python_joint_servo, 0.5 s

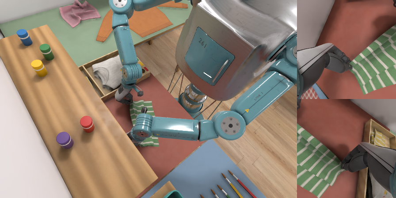R joints 79 29 -113 94 59 -64 103, 430 -131 43, -39 19 -90, 82 -38 -44, 0, tips 14 38 125, 20 52 126, 4 52 126. L joints 64 8 -79 54 56 -67 22, 521 64 42, -39 19 -90, -81 38 44, 0, tips 16 -39 125, 22 -51 126, 5 -49 124. Torso joints 351. Base. Camera 715 248 866, -39 -35 -85, -79 61 11
right.servo_j([1.386, 0.506, -1.964, 1.641, 1.037, -1.109, 1.803])
right.gripper.move(0.000)
right.move_thumb(0.014, 0.038, 0.125)
right.move_index(0.020, 0.052, 0.126)
right.move_middle(0.004, 0.052, 0.126)
left.servo_j([1.119, 0.145, -1.372, 0.949, 0.984, -1.172, 0.390])
left.gripper.move(0.000)
left.move_thumb(0.016, -0.039, 0.125)
left.move_index(0.022, -0.051, 0.126)
left.move_middle(0.005, -0.049, 0.124)
torso.move(0.351)
base.move(0.000, 0.000, 0.000)

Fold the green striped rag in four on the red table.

right.servo_j([1.433, 0.510, -1.983, 1.870, 0.856, -1.284, 2.040])
right.move_thumb(0.018, 0.070, 0.110)
right.move_index(0.019, 0.032, 0.117)
right.move_middle(0.005, 0.041, 0.120)
left.servo_j([1.105, 0.368, -1.394, 1.394, 0.865, -1.160, 0.624])
left.move_thumb(0.019, -0.069, 0.110)
left.move_index(0.019, -0.031, 0.116)
left.move_middle(0.005, -0.043, 0.121)
torso.move(0.352)
